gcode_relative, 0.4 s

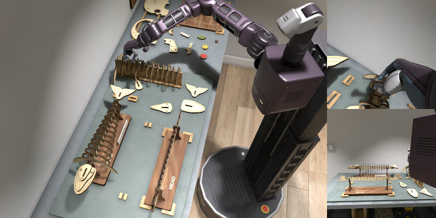R 571 -417 201, 16 11 -98, 86 -49 9, 5, tips 12 27 105, 13 52 106, 5 37 62, -8 33 56, -18 33 50. Base. Camera 637 659 1289, -12 -57 -81, -98 21 0

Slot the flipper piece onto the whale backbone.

G91 G1 X38.2 Y-69.8 Z-10.1 A0.0 B0.0 C0.0 S4.3
